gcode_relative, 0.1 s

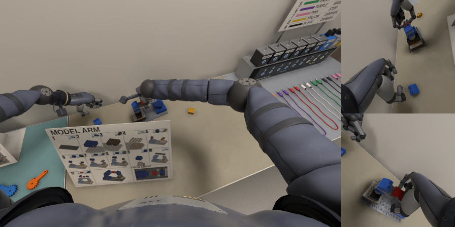R 557 151 110, 0 0 -100, 88 47 0, 16, tips 18 25 107, 18 67 108, 6 45 63, -10 43 56, -22 42 51. L 508 404 95, 0 0 -100, -71 70 0, 22, tips 16 -21 106, 17 -73 108, 6 -44 74, -10 -40 66, -21 -39 60. Base. Head 2 57. Camera 120 2 692, 54 2 -84, 3 -100 0

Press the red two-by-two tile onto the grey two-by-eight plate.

T1 G91 G1 X0.0 Y0.1 Z1.3 A0.0 B0.0 C0.0 S0.3
T1 M100 (thumb) 0.0 1.4 -0.8
T1 M100 (index) 0.3 -1.2 -0.1
T2 G91 G1 X0.0 Y0.0 Z0.0 A0.0 B0.0 C0.0 S22.1
